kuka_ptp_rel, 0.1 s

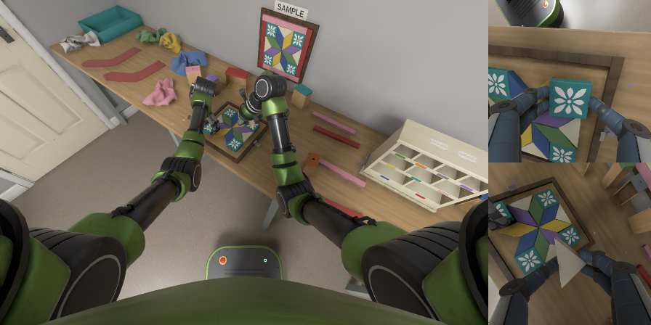R joints -16 29 100 29 -110 84, 649 -30 162, 48 -6 -87, 40 -87 29, 28, tips 0 -23 145, 12 22 146, -12 22 146. L joints -7 40 63 -25 -88 -122, 709 170 43, -11 -16 -98, 58 79 -20, 54, tips 0 36 145, 12 -36 147, -12 -36 147. Torso joints 598. Base. Head 0 60. Camera 102 0 747, 50 0 -87, 0 -100 0

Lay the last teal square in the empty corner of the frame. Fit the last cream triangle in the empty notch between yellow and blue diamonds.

R: GRIP(13.2)
L: PTP_REL {A1 0.09, A2 0.11, A3 -0.57, A4 0.01, A5 0.46, A6 0.11}
L: GRIP(39.5)
